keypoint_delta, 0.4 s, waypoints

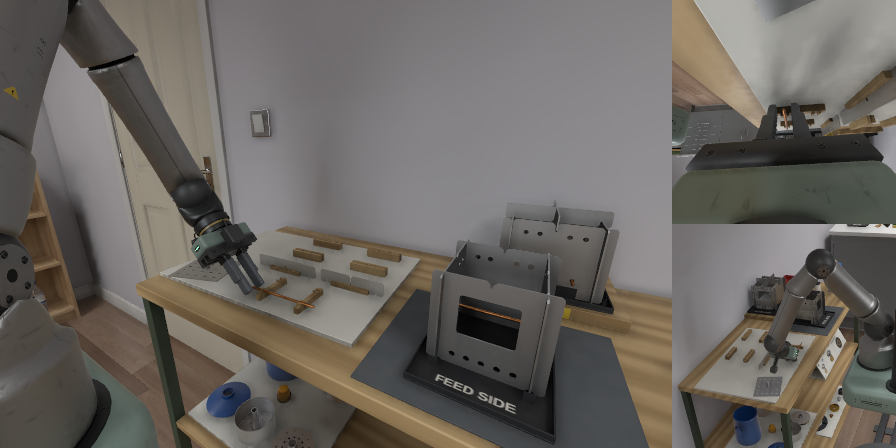R -169 278 530, 56 75 -34, 51 0 86, 20. Base. Camera 304, -1 29 96, 100 2 0

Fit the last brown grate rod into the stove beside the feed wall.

R500500500510500517490500483 B500500500
